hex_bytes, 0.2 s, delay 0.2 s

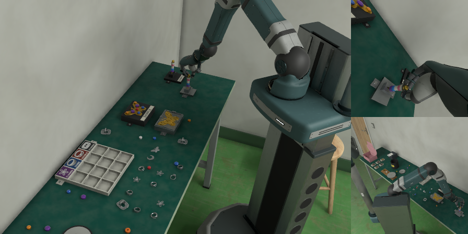R 126 978 1647, 18 94 28, -84 0 55, 14, tips 15 31 124, 24 60 126, 7 60 126. Base. Camera 1083, 4 60 80, 100 -6 0

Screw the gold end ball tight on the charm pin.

800800800800800800FFF80180C8007F380B7F78007EC7FE800800800
